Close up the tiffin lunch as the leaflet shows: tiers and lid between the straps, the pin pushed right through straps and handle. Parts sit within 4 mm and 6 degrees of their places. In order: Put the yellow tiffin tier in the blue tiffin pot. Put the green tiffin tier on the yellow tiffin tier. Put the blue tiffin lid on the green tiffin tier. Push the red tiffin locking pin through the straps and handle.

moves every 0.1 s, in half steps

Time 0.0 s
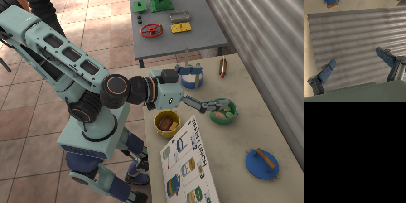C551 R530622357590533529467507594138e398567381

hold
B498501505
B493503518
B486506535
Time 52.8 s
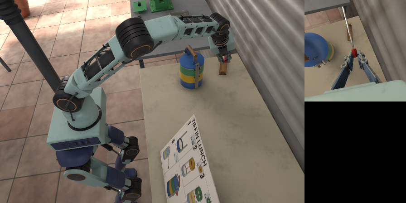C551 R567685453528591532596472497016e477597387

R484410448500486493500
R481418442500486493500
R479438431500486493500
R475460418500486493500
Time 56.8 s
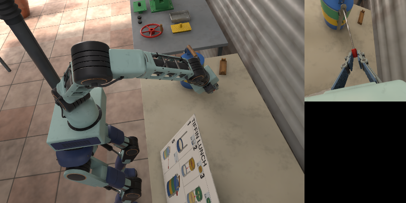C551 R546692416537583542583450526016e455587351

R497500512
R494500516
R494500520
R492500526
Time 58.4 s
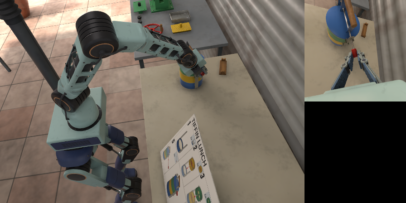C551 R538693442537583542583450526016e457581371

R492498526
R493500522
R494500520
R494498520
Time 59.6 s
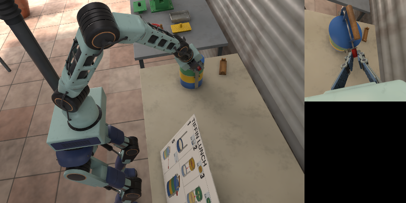C551 R535692451537583542582450526018e457579378

R500500500
hold
hold
hold
hold
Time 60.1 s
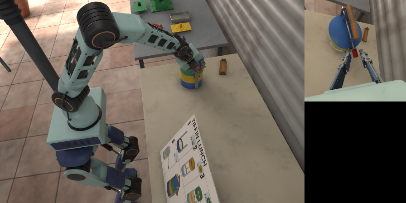C551 R535692451537583542582450526034e457579378

R498496496
R496488492
R489476488
R485466483500500500540
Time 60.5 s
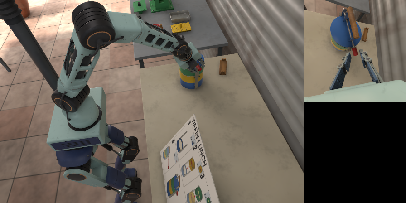C551 R534689449537583542582450526034e454578376

R482452473500500500540
R480438465500498500540
R480426458500498500540
R481424456500500500534
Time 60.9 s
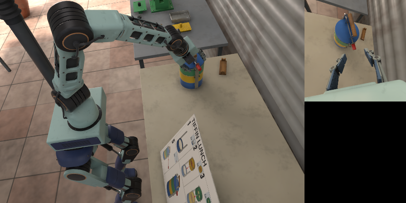C551 R530674441537583542582449526077e443573370

R483430460
R487444469
R493460478
R496474485
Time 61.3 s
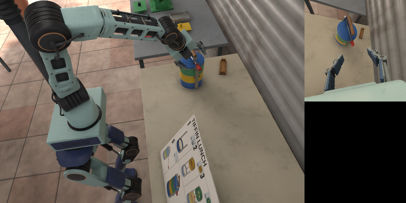C551 R527663435538583542582449526090e431569366

R499488494
hold
hold
R500500500
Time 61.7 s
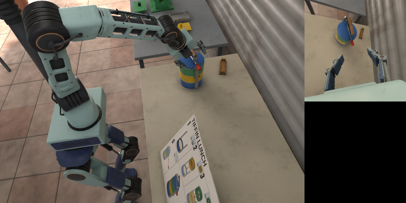C551 R527662434537583542582450526090e430569365

hold
hold
hold
hold
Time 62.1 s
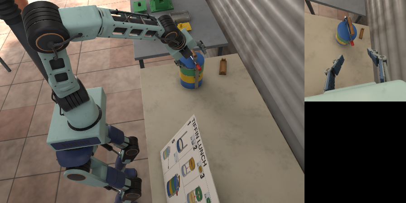C551 R527662434537583542582450526090e430569365

hold
hold
hold
hold
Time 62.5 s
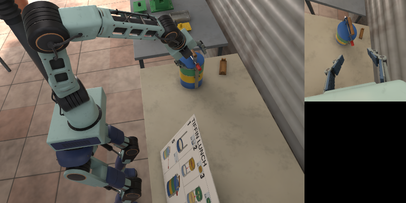C551 R527662434537583542582450526090e430569365

done
